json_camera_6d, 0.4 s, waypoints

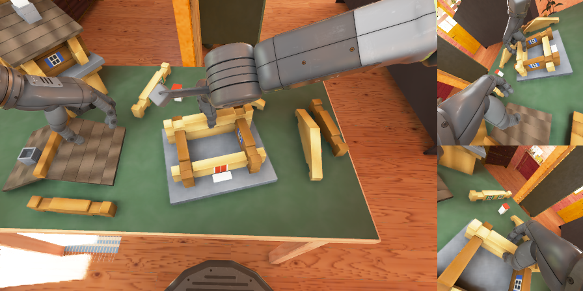R -23 -64 507, -1 56 83, -25 -81 54, 18, tips 15 30 124, 23 63 125, 6 63 125, -11 43 56, -22 42 51. L -247 -31 429, 0 55 83, -72 58 -38, 48, tips 15 -16 124, 24 -78 125, 7 -78 125, -9 -40 66, -21 -39 59. Base. Camera 458, 0 -55 -83
{"right": {"position": [-0.023, -0.064, 0.507], "rotation": [-0.968, 0.203, -0.144, -0.249, -0.806, 0.538], "gripper": 0.018, "thumb": [0.015, 0.030, 0.124], "index": [0.023, 0.063, 0.125], "middle": [0.006, 0.063, 0.125], "ring": [-0.011, 0.043, 0.056], "little": [-0.022, 0.042, 0.051]}, "left": {"position": [-0.247, -0.031, 0.429], "rotation": [0.690, 0.601, -0.404, -0.724, 0.575, -0.380], "gripper": 0.048, "thumb": [0.015, -0.016, 0.124], "index": [0.024, -0.078, 0.125], "middle": [0.007, -0.078, 0.125], "ring": [-0.009, -0.040, 0.066], "little": [-0.021, -0.039, 0.059]}, "base": [0.000, 0.000, 0.000]}

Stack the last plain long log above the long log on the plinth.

{"right": {"position": [-0.022, -0.065, 0.505], "rotation": [-0.968, 0.203, -0.144, -0.249, -0.805, 0.539], "gripper": 0.020, "thumb": [0.015, 0.029, 0.124], "index": [0.023, 0.065, 0.125], "middle": [0.006, 0.064, 0.125], "ring": [-0.011, 0.043, 0.055], "little": [-0.022, 0.042, 0.051]}, "left": {"position": [-0.245, -0.051, 0.447], "rotation": [0.798, 0.501, -0.336, -0.603, 0.663, -0.443], "gripper": 0.048, "thumb": [0.015, -0.016, 0.124], "index": [0.024, -0.078, 0.125], "middle": [0.007, -0.078, 0.125], "ring": [-0.009, -0.040, 0.065], "little": [-0.021, -0.039, 0.059]}, "base": [0.000, 0.000, 0.000]}
